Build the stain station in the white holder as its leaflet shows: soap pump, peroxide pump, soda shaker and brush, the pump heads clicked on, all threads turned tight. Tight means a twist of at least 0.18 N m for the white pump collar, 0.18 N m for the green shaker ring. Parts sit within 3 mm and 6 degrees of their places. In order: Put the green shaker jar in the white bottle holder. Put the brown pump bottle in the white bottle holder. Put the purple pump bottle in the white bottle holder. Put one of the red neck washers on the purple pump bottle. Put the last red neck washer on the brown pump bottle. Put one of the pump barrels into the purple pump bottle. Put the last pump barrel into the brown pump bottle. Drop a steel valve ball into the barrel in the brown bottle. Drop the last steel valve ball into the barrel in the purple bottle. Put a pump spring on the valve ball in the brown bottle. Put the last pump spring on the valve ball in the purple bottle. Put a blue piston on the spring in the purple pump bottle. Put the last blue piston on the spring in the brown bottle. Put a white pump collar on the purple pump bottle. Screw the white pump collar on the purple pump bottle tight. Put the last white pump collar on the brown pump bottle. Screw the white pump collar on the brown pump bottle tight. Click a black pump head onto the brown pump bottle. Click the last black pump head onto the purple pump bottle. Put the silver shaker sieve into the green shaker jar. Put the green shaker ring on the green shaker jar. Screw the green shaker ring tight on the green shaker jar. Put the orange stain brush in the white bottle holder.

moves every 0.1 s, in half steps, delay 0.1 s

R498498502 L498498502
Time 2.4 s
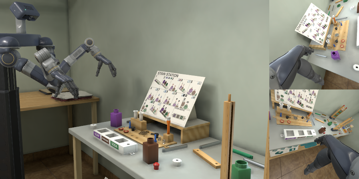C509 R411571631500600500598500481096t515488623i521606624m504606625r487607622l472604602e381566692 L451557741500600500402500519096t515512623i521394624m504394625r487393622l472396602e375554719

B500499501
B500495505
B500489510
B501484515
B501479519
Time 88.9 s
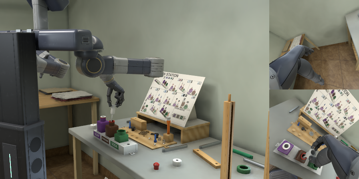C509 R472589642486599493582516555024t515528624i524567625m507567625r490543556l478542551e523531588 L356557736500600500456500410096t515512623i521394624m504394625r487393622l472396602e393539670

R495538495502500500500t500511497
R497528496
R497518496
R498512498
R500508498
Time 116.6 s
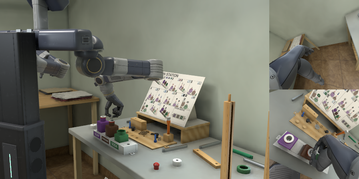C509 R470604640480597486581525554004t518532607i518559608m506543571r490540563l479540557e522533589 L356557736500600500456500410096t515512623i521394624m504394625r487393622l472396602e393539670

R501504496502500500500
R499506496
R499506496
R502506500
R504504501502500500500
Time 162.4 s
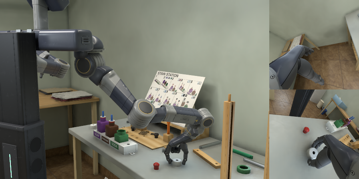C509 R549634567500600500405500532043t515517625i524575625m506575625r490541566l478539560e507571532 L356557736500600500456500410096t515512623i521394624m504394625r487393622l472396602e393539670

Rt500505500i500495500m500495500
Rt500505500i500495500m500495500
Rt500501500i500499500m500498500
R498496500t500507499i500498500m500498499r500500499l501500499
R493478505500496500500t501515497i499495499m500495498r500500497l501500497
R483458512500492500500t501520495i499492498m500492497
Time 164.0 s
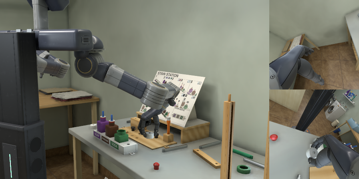C509 R515610600501600500403501476033t515521625i524570626m506570625r491541557l479540552e522550538 L356557736500600500456500410096t515512623i521394624m504394625r487393622l472396602e393539670

R429462570500468502500e527478583
R431462570502468500500t501516497i498492498m500492498r499501499l500501499e524464592
R431462570502466500500t501515497m500493498r500501499e518464601
R431462570500466502500t501514497i499493498e508472604
R431462570500468502500r500501499e496482607
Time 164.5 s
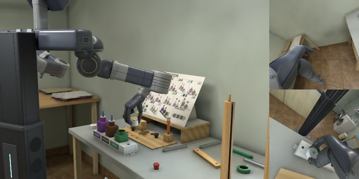C509 R496600620500600500416500446034t515521625i524570626m506570625r490542556l478541551e527542563 L356557736500600500456500410096t515512623i521394624m504394625r487393622l472396602e393539670

R430462568500468500500e489468612
R430462568502466500500e481456614
R430462568502466500500e469462613
R430464568500466500500t502514497e456468611
R428466568500466500500e444460610
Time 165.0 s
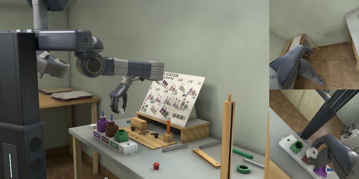C509 R479591637500600500434500425034t515521625i524570625m506570625r490543556l478541551e523534587 L356557736500600500456500410096t515512623i521394624m504394625r487393622l472396602e393539670

R429470570502466500500e432462608
R429476570502466500500e421478601
R431494570500466502500e413496588
R436512563500468500500e408506579
R455530540502480500500t500515497e434512549
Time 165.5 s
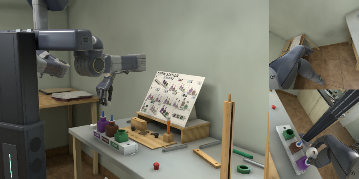C509 R460586657500600499461499408034t516521625i524570625m506570625r490543556l478541551e504527615 L356557736500600500456500410096t515512623i521394624m504394625r487393622l472396602e393539670

R478538517502490500500t501517496i499491498
R496524503t501518496m499492497
R502510498t501514497i499493498m500494498
hold
Rm500494498
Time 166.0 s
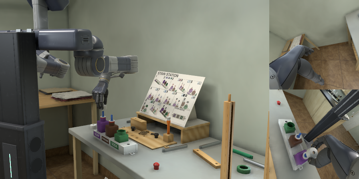C509 R455592661500600500468500405034t516521625i524570625m506570625r490543556l478541551e494530622 L356557736500600500456500410096t515512623i521394624m504394625r487393622l472396602e393539670

Ri499493499
hold
R501498496
R503498496
hold
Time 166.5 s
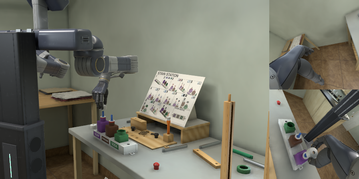C509 R455592661500600500468500405034t516521625i524570625m506570625r490543556l478541551e494530622 L356557736500600500456500410096t515512623i521394624m504394625r487393622l472396602e393539670

hold
hold
R497506496
R496516499
R498526498
R500530498
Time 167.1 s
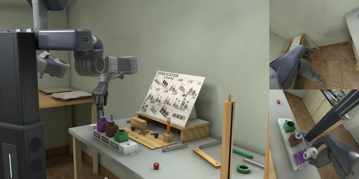C509 R455595661500600500468500405034t516521625i524570625m506570625r490543556l478541551e493532622 L356557736500600500456500410096t515512623i521394624m504394625r487393622l472396602e393539670

R502528498
R499524496
R501520496
R501516496
R501514496e495500505
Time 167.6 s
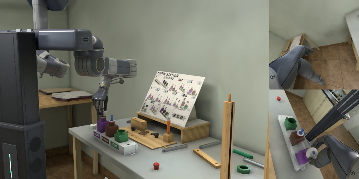C509 R455601661500600500468500405034t516521625i524570625m506570625r490543556l478541551e492535622 L356557736500600500456500410096t515512623i521394624m504394625r487393622l472396602e393539670

R499514496e494504503
R500514498e494510501
R499514496e494510501
R501508496e495502505
Rt500514497
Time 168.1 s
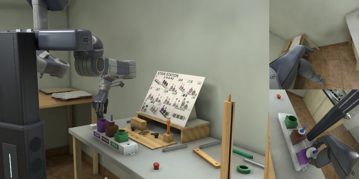C509 R455606661500600500468500405034t516521624i524570625m506570625r490543556l478541551e492536622 L356557736500600500456500410096t515512623i521394624m504394625r487393622l472396602e393539670

Ri499492498
Rt500516497i498491498m500493498
R499500496500508500500
R497502496500544500500t500519496i498490498m500491498
R498502498502584500500t501520495m500491497e555520458
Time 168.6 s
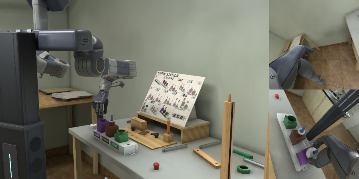C509 R455606661501600500456500410033t515521625i524570625m506569625r490543556l478541551e494537620 L356557736500600500456500410096t515512623i521394624m504394625r487393622l472396602e393539670

R500502498502604500500t502523494i499489497m500490497
R500502498500608502500t502525493i499488497m500489496e575520427
R500502498500610502500t502528492i498486496m500488496
R500502498500610502500e567510414
R500502498502608500500m499488496
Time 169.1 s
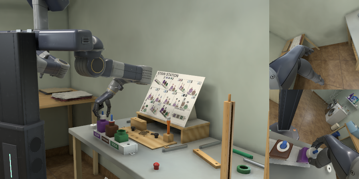C509 R455606661501600500402501478033t515521624i524569625m507569625r490543556l478541551e510541605 L356557736500600500456500410096t515512623i521394624m504394625r487393622l472396602e393539670

R502502498502606500500e548490423
R500500498500592502500e535470447
R500502500500578500500e522430481
R500502500500570500500e506386513
R502502498502556500500e486372532
